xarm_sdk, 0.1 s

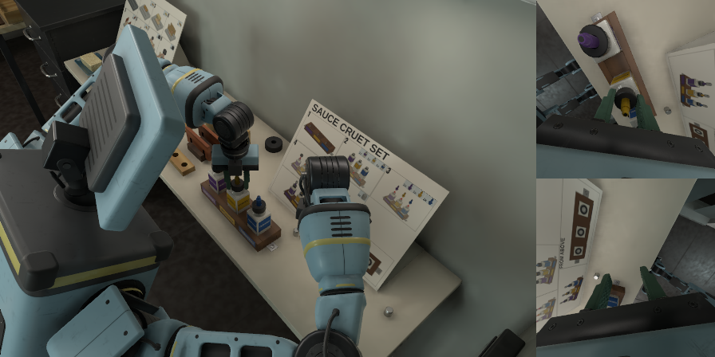R 475 -282 173, 0 1 -100, -84 -53 0, 50. L 468 -7 124, 0 0 -100, 79 -62 0, 35. Base. Camera 82 -590 897, 44 52 -73, 77 -63 1
right.set_servo_cartesian([475.2, -282.2, 173.0, -179.9, 0.4, -57.7])
right.set_gripper_position(387)
left.set_servo_cartesian([467.9, -6.6, 123.5, -179.8, -0.2, 51.8])
left.set_gripper_position(268)
base.move(0.0, 0.0, 0.0)

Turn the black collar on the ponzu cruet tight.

right.set_servo_cartesian([475.3, -282.1, 172.9, -180.0, 0.4, -57.7])
left.set_servo_cartesian([467.8, -6.6, 122.7, -179.8, -0.2, 25.3])
left.set_gripper_position(169)
base.move(-0.2, 0.1, 0.0)
